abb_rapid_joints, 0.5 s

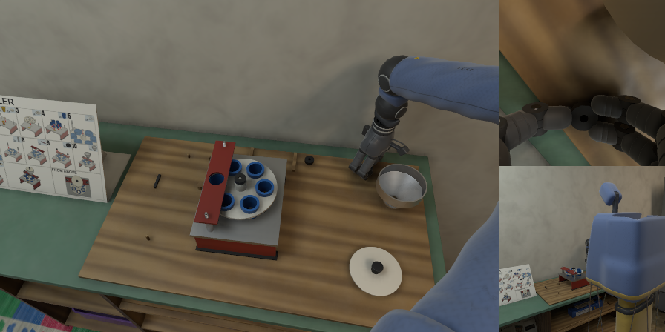R joints 92 49 -122 78 -60 6 -14, 820 -518 16, 0 0 -100, -71 71 0, 17, tips 0 -21 156, 15 19 159, -15 18 158. Torso joints 835. Camera 141 -215 907, 61 6 -79, 4 -100 -4
MoveAbsJ [91.5,49.2,-121.7,78.4,-60.0,6.5,-14.3], vmax, fine, tool0;
g_MoveTo 16.8;
Set_thumb [0.0,-21.0,156.3];
Set_index [15.2,18.5,158.5];
Set_middle [-15.2,18.1,158.5];
Set_torso [834.8];

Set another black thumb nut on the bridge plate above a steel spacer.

MoveAbsJ [92.1,49.5,-121.6,78.7,-60.6,6.5,-14.3], vmax, fine, tool0;
g_MoveTo 2.4;
Set_thumb [0.0,-17.4,156.3];
Set_index [15.2,13.6,157.1];
Set_middle [-15.2,14.1,157.8];
